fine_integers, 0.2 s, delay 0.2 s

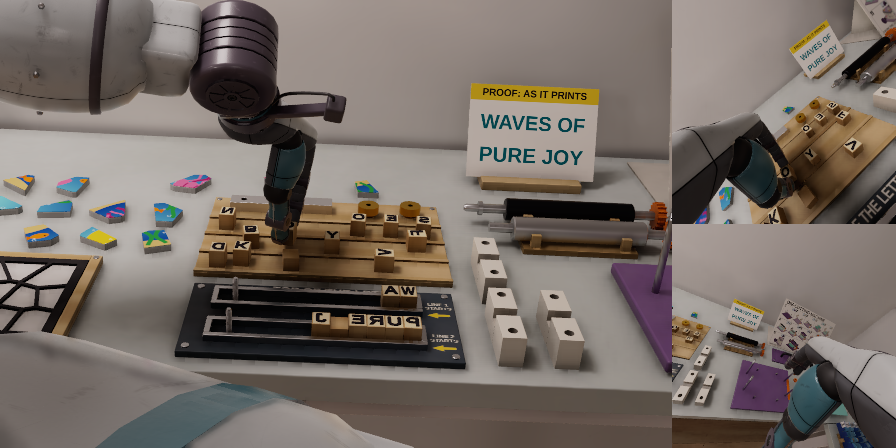R 774 -385 312, 0 0 -100, 100 0 0, 119, tips 21 -14 152, 30 130 154, 6 130 155. L 869 108 43, 0 0 -100, -99 -17 0, 6, tips 21 -39 153, 24 -77 154, 9 -55 87. Camera 26 -273 502, 84 32 -45, 37 -93 5
77435,-38499,31237,-22209,-22217,3,11900,2127,-1355,15192,2995,12956,15361,573,13025,15452,86912,10777,4328,-23973,20267,-68,602,2109,-3939,15252,2413,-7705,15434,875,-5457,8727

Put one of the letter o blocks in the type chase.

77394,-38512,31269,-22215,-22219,-13,11900,2125,-1353,15192,2996,12954,15362,572,13023,15453,81187,7687,7022,-24391,19743,-144,0,2266,-4919,15009,2531,-6824,15196,878,-5456,8130
